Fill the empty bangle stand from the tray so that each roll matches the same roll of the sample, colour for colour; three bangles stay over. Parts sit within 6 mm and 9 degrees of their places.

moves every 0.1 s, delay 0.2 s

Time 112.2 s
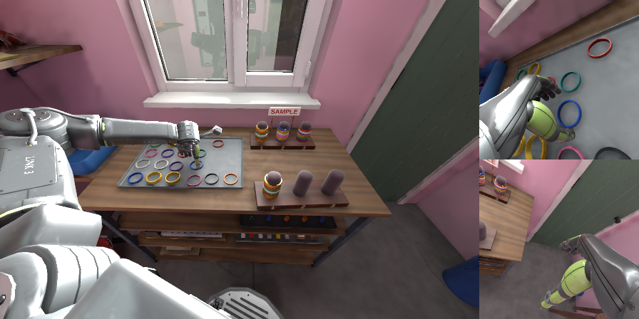C543 R632538292499600499538501592096t515488623i521606624m504606625r487607622l472604602e633537212 L454615377500600500546500411074t515498625i521409625m504409625r488408621l472407608e403544316 E523543

hold
hold
L501498499
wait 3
L500507498500499500500t500496500i500505500m500505500r500505500l500508501
L500513498
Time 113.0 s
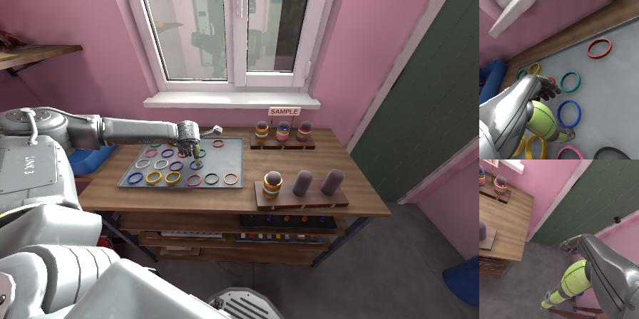C543 R632538292499600499538501592096t515488623i521606624m504606625r487607622l472604602e633537212 L454615376500600500546500411074t515498625i521409625m504409625r488408621l472407608e403544316 E523543

L499514499t500496500m500505500r500505500l500507501
L499511499t500496500i500505500m500505500r500505500l500506500
Lt500496500i500505500m500505500r500505500l500506500
L499501499t500496500i500505500m500505500r500505500
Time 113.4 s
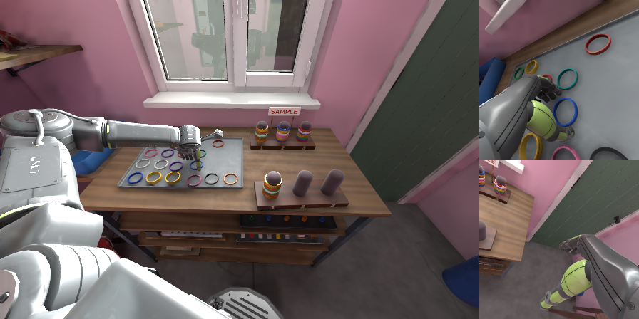C543 R632538292499600499538501592096t515488623i521606624m504606625r487607622l472604602e633537212 L454619376500600500547500412066t515494625i521413625m504413625r488413621l472415609e404545317 E523543

Lt500496500i500505500m500505500r500505500l500505500
Lt500496500i500505500m500505500r500505500l500506500
L500500499t500496500i500505500m500505500r500505500
L500497498t500501500i500505500m500499500r500505500l500505500
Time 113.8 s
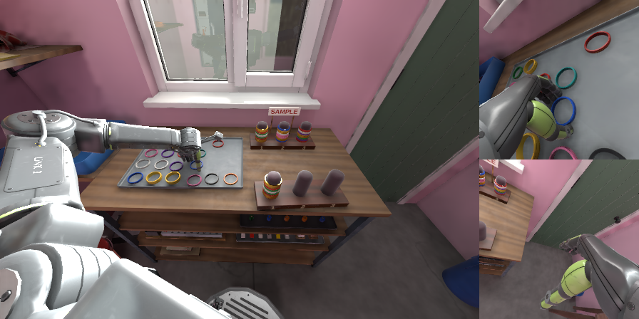C543 R632538292499600499538501592096t515488623i521606624m504606625r487607622l472604602e633537212 L454621376500600500547501412056t515490625i521417625m504419625r488420621l472422609e404546317 E523543

L502489497i500501500r500505500l500505500
L507478495t500495500i500501500m500501500r499502500l500496500
L519469489t500489500i500502500m500503500
L532465483500501500500t501486499i500505500m500504500
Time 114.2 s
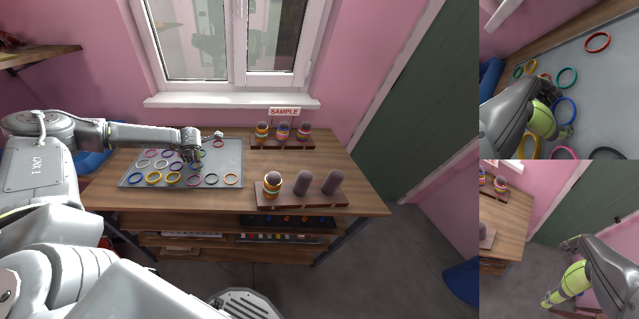C543 R632538292499600499538501592096t515488623i521606624m504606625r487607622l472604602e633537211 L455618376500600500547500412056t515491625i521420626m504419625r488426621l472429609e404544316 E523543

L541466479
L544471478500502500500i499508499m501506499r500501500l500501500e526480514
L546476477500503500500t500489499i499509499m501507499l500502500
L548479477500503500500
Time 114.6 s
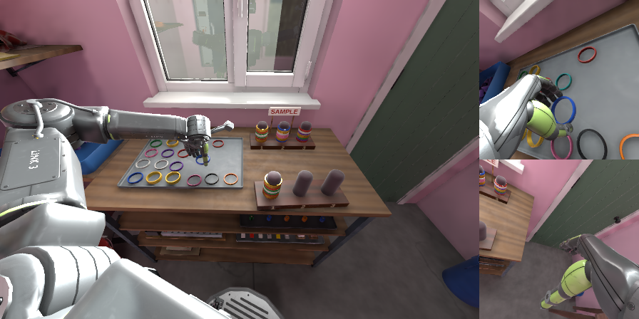C543 R632538292500600499538501592096t515488623i521606624m504606625r487607622l472604602e633537212 L467606370500600500546500411053t515487625i521419626m503419626r487425621l472423609e409540320 E523543

L549482477499503500500m500506499
L549483478499503500500
L550485478500503500500
L551487478500503500500
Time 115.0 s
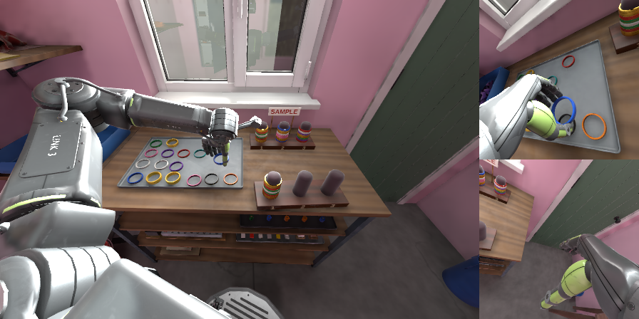C543 R632538292499600499538501592096t515488623i521606624m504606625r487607622l472604602e633537211 L487597360500600500542500409053t515488625i521420626m504420626r487426621l472425609e424533326 E523543

L551489479500504499500e549489505
L551490481500504499500e550490502
L552491481500503500500e552494500
L552494482500503500500e552497497
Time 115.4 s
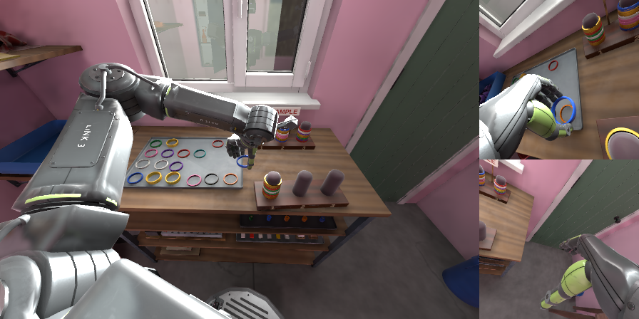C543 R632538292499600499538501592096t515488623i521606624m504606625r487607622l472604602e632537211 L509591351500600500538500407053t515488625i521420626m504420626r487426621l472425609e444528330 E523543

L553495483500503499500
L553496485500503499500
L552498486
L548499488500502499500
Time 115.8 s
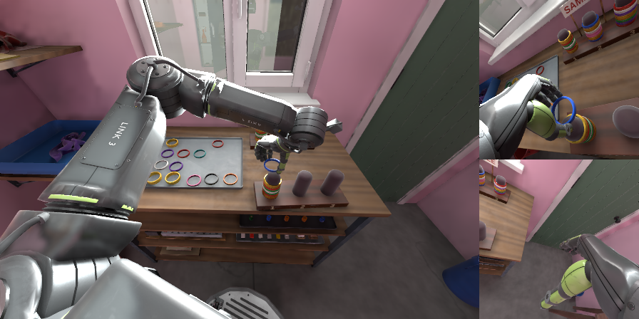C543 R632539292499600499538501592096t515488623i521606624m504606625r487607622l472604602e632537211 L532589344500600500534500406053t515488625i521420626m504420626r487426621l472425609e466526329 E523543

L537500491
L523500494
L510499497
L502499499
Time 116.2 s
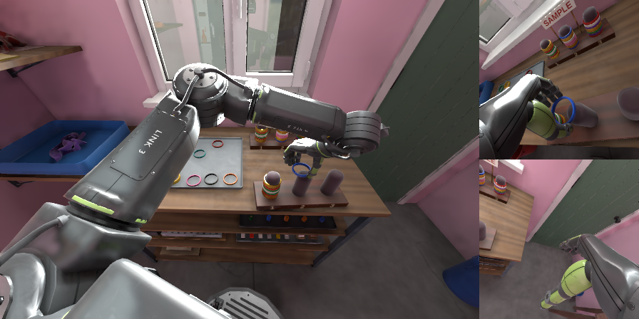C543 R632539292499600499538501592096t515488623i521606624m504606625r487607622l472604602e632537212 L554589339500600500531500405053t515488625i521420626m504420626r487426621l472425609e487529323 E523543

hold
hold
hold
hold
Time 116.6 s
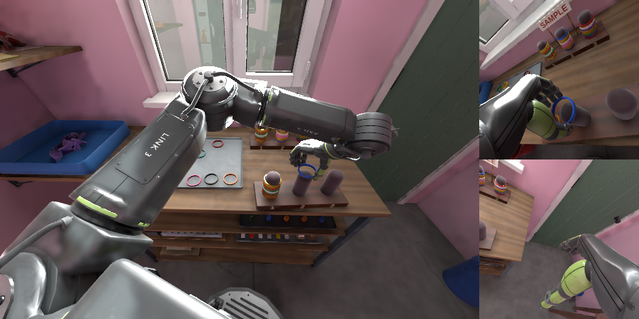C543 R632538292499600499538501592096t515488623i521606624m504606625r487607622l472604602e632537212 L556589338500600500531500405053t515488625i521420626m504420626r487426621l472425609e488529322 E523543

L498499500
hold
L498499500
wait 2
L498504500
L497510500
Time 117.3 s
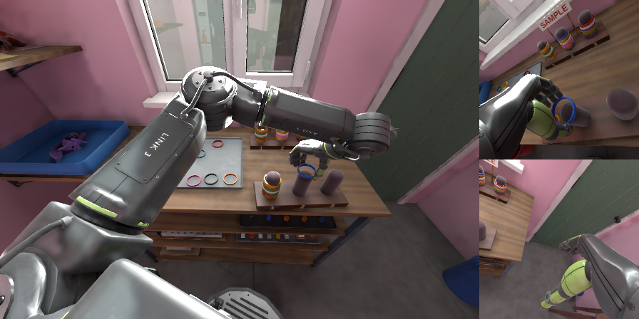C543 R632539292499600499538501592096t515488623i521606624m504606625r487607622l472604602e632537212 L556589338500600500531500405053t515488625i521420626m504420626r487426621l472425609e488529323 E523543

L498519500
L498527500
L498532499
L499533500e505527504
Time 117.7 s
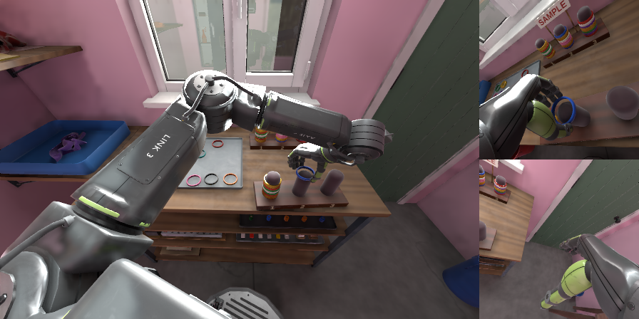C543 R632539292499600499538501592096t515488623i521606624m504606625r487607622l472604602e632537212 L556595339500600500531500405053t515488625i521420625m504421626r487426621l472425609e489533324 E523543

L498531499e504529504
L498525499e502525503
L498517499e503517501
L499510500e503511500
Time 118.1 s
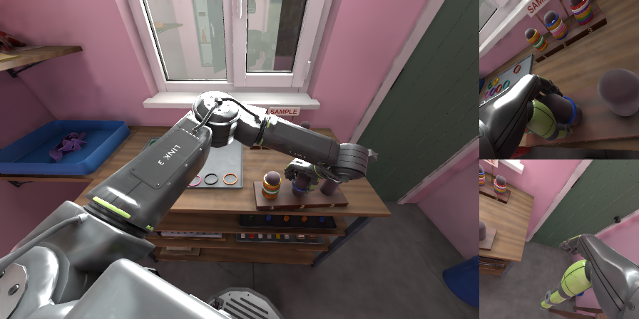C543 R632539292499600499538501592096t515488623i521606624m504606625r487607622l472604602e632537212 L556608339500600500531500405053t515488625i521420625m504421626r487426621l472425609e489541325 E523543

L499504500
hold
Lt499487499i500506500
hold
